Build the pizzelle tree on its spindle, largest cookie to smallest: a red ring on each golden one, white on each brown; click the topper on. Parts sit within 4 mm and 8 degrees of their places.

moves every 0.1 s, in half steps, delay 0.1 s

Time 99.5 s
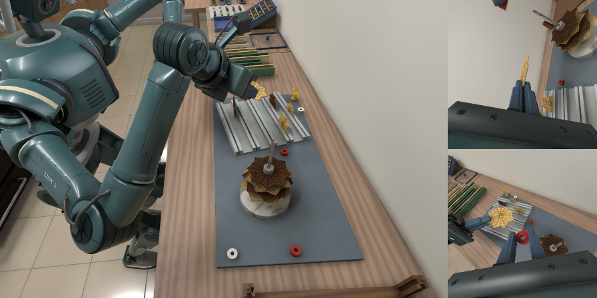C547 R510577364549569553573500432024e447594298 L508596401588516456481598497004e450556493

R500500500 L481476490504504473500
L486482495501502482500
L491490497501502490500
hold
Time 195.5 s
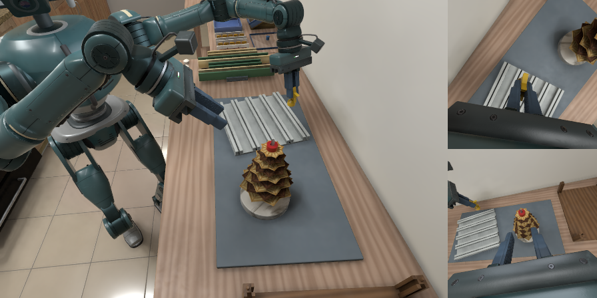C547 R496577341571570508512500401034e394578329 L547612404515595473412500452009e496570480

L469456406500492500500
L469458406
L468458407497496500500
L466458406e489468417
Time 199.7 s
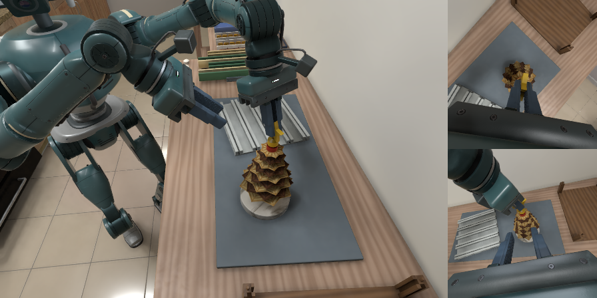C547 R496577341571570508512500401034e394578329 L524593347518595473416500445009e488556430

hold
hold
L501514499
L500508500
L500502500
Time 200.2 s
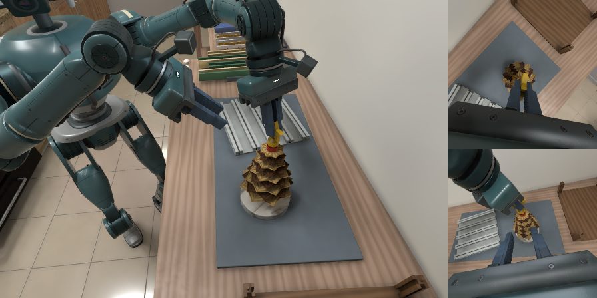C547 R496577341571570508512500401034e393578329 L524593347518595474416500445009e488556430

L500496500
L499494501
hold
hold
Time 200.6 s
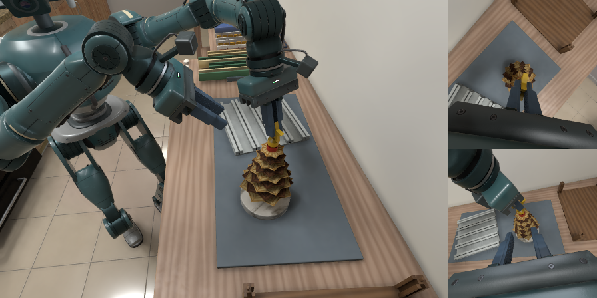C547 R496578341571570509512500401034e394578329 L524593347517595474416500445009e488556430

L500500500500500500500
hold
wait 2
L499500501500500500526
hold
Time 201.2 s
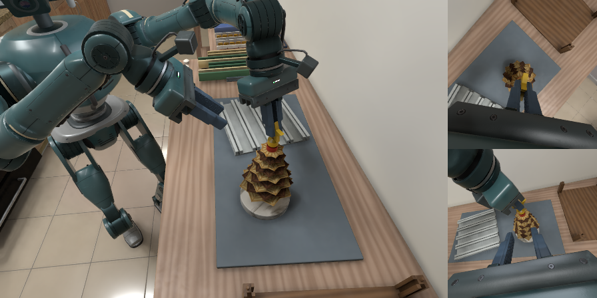C547 R496578341571570509512500401034e394578329 L524593347517595475416500445009e488556429

hold
L500500500
hold
hold
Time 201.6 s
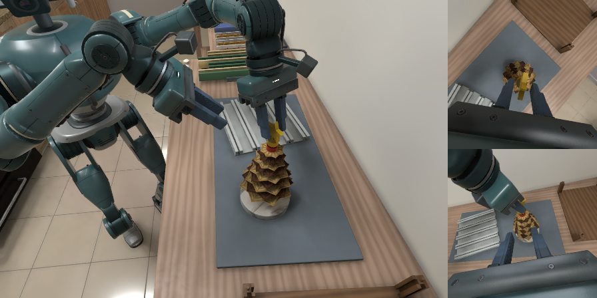C547 R496578341571570509512500401034e394578329 L524593347517595474416500445035e488556430

L499494501
L497480506
L493460510
L489442517
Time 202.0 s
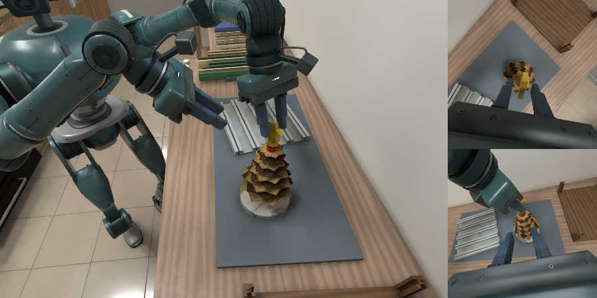C547 R496578341571570509512500401034e394578329 L523592347517595475416500445035e488555430

L482434530
L474442553
L468458570e510472579
L469470575e511478586
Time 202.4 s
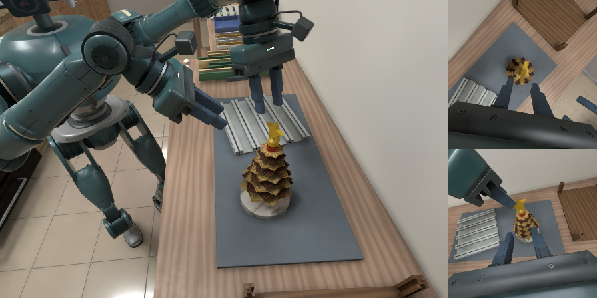C547 R496578341571570509512500401034e394578329 L520579354517595474416500445035e487550436

L471480567e509488573
L478488551e506496554
L485494533
L493496516
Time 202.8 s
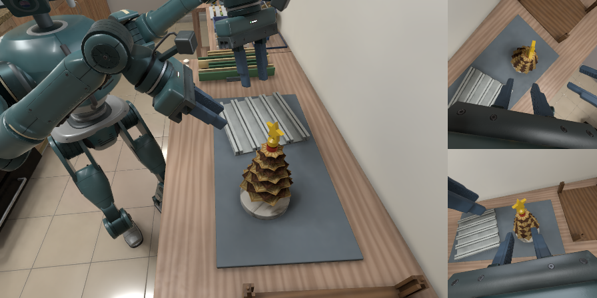C547 R496578341571570509512500401034e394578329 L514574368517595474416500445035e489547451

hold
hold
hold
hold
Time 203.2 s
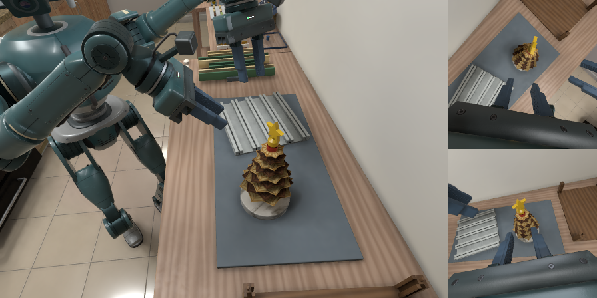C547 R496578341571570509512500401034e394578329 L513574370517595474416500445035e489547453

hold
hold
hold
hold
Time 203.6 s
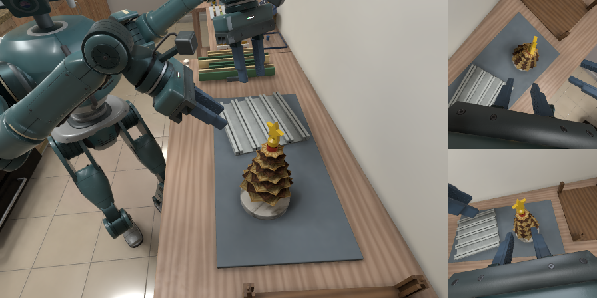C547 R496578341571570509512500401034e394578329 L513574369517595474416500445035e489547453

hold
hold
hold
hold
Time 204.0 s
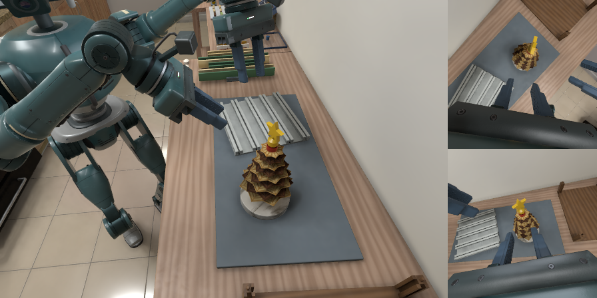C547 R496578341571570509512500401034e394578329 L513574369517595474416500445035e489547453

done
